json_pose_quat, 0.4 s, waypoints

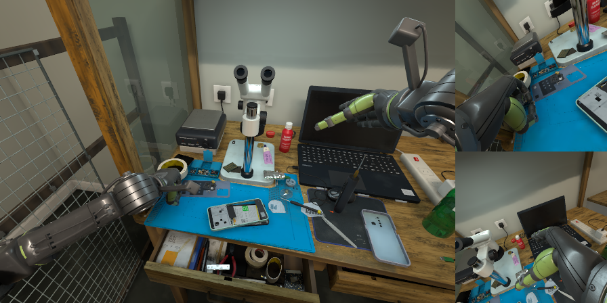R 549 -138 304, 45 62 -64, 80 -60 -1, 96, tips 15 -12 123, 21 106 124, 4 106 125, -13 107 122, -28 104 102. L 487 232 45, 22 -6 -97, -96 -22 -20, 1, tips 18 -34 106, 19 -57 108, 6 -44 64, -10 -42 57, -22 -42 52. Camera 107 16 518, 78 14 -60, 18 -98 0
{"right": {"position": [0.549, -0.138, 0.304], "rotation": [0.195, -0.810, -0.405, -0.377], "gripper": 0.096, "thumb": [0.015, -0.012, 0.123], "index": [0.021, 0.106, 0.124], "middle": [0.004, 0.106, 0.125], "ring": [-0.013, 0.107, 0.122], "little": [-0.028, 0.104, 0.102]}, "left": {"position": [0.487, 0.232, 0.045], "rotation": [0.045, -0.773, 0.624, -0.104], "gripper": 0.001, "thumb": [0.018, -0.034, 0.106], "index": [0.019, -0.057, 0.108], "middle": [0.006, -0.044, 0.064], "ring": [-0.010, -0.042, 0.057], "little": [-0.022, -0.042, 0.052]}}

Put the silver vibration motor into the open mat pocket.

{"left": {"position": [0.624, 0.206, 0.045], "rotation": [-0.018, -0.894, 0.436, -0.103], "gripper": 0.000, "thumb": [0.018, -0.039, 0.105], "index": [0.019, -0.053, 0.105], "middle": [0.006, -0.045, 0.064], "little": [-0.021, -0.042, 0.052]}}
